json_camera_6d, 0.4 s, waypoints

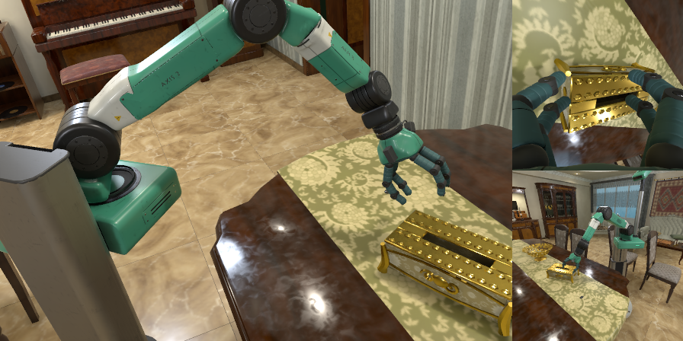R 368 43 975, 53 83 18, 63 -24 -73, 76, tips 18 -46 146, 18 46 147, -18 46 147, -18 -46 147. Camera 766, -14 -83 -54
{"arm": {"position": [0.368, 0.043, 0.975], "rotation": [0.565, -0.503, 0.654, 0.635, -0.242, -0.734], "gripper": 0.076, "thumb": [0.018, -0.046, 0.146], "index": [0.018, 0.046, 0.147], "middle": [-0.018, 0.046, 0.147], "ring": [-0.018, -0.046, 0.147]}}

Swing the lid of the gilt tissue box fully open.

{"arm": {"position": [0.378, 0.069, 0.990], "rotation": [0.566, -0.503, 0.653, 0.634, -0.241, -0.735], "gripper": 0.076, "thumb": [0.018, -0.046, 0.147], "index": [0.018, 0.046, 0.147], "middle": [-0.018, 0.046, 0.147], "ring": [-0.018, -0.046, 0.147]}}
